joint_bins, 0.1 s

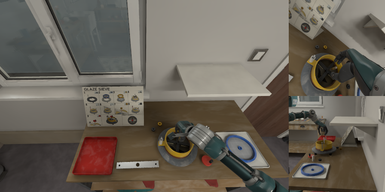R joints 3 51 -27 122 20 -68 46, 447 -211 193, 0 0 -100, 100 -1 0, 36, tips 15 21 125, 24 72 125, 7 72 125, -10 40 66, -21 40 59. Torso joints 856. Base. Camera 133 -9 820, 71 -3 -71, -4 -100 0

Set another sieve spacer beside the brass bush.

134 115 120 124 118 122 128 96 128 128 128 128 128 128 128 128 128 128 128 128 128 128 128 128 128 128 128
